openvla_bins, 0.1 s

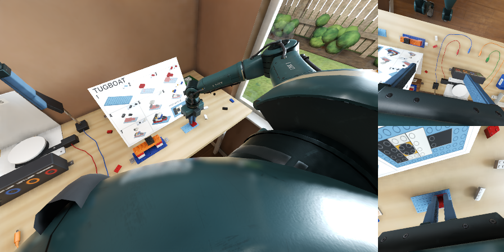R 18 -31 702, 1 59 80, 79 -49 36, 13. L -354 -19 235, 0 59 80, -79 49 -36, 110. Base. Head -37 53. Camera 1350, 0 -60 -80

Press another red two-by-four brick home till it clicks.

128 128 128 128 128 128 30 128 128 128 128 128 128 255 128 128 128 128 128
